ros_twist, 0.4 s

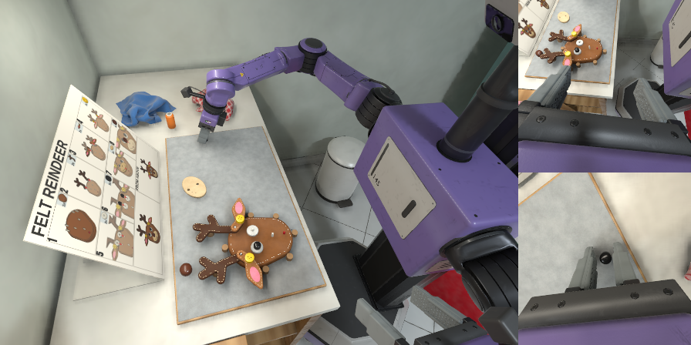R 569 -376 30, 31 -8 -95, -25 -97 0, 27. L 302 254 239, 17 -82 -55, -98 -9 -18, 94. Base. Camera 539 332 661, -15 -63 -76, -98 17 6

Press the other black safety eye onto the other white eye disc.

right_twist: {linear: {x: -0.001, y: 0.000, z: -0.001}, angular: {x: 0.00, y: 0.00, z: 0.00}}
right_gripper: {position: 0.023}
left_twist: {linear: {x: 0.000, y: 0.000, z: 0.000}, angular: {x: 0.00, y: 0.00, z: 0.00}}
left_gripper: {position: 0.094}
cmd_vel: {linear: {x: 0.000, y: 0.000}, angular: {z: 0.000}}
